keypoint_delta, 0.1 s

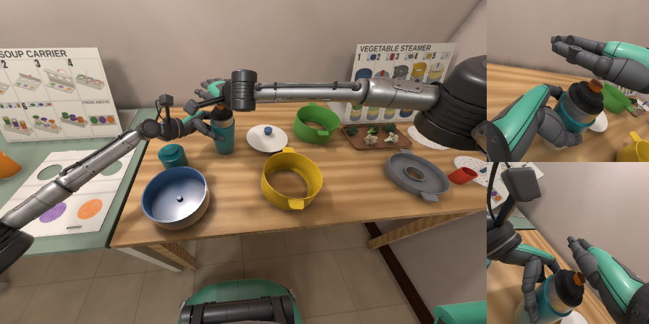R -77 297 452, -11 93 36, -42 -37 83, 30, tips 56 103 74, 27 143 97, 4 154 102, -18 145 97, -40 123 85. L -66 357 438, 89 46 -2, -3 0 -100, 72, tips 15 -3 124, 24 -90 126, 7 -90 126, -10 -43 56, -22 -42 51. Base. Head -5 39. Camera 446, 1 77 64, 100 -2 0

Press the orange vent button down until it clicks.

R500520495487494518499490511t500500500i500499500m500500500r500500500 L500499500500500515499500485t504462495i499520499m500518497r500500500l500500500 B500500500
